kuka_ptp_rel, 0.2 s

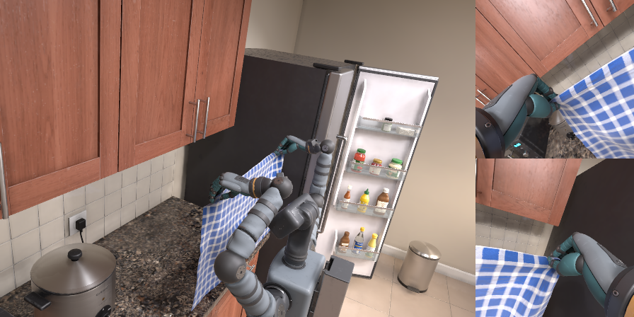R joints 157 71 -67 73 77 -105 21, 307 -448 1382, 63 15 -76, 75 -36 56, 0, tips 16 45 123, 23 52 126, 5 47 125, -13 47 121, -27 49 109. L joints 156 35 -68 96 86 -112 59, 307 123 1384, 56 3 -83, -83 -3 -56, 0, tips 13 -43 124, 22 -49 125, 5 -51 126, -13 -47 121, -27 -49 109. Torso joints 672. Camera -118 1004 1886, 37 -86 -35, -89 -43 14

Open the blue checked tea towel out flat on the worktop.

; hold
